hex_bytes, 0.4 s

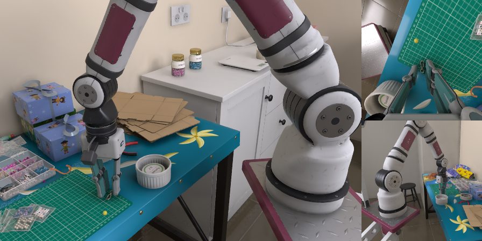R -167 462 584, 1 100 0, -98 1 18, 19. Camera 491, 0 44 90, 100 0 0

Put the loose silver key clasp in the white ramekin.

8027FC86E800800800D83
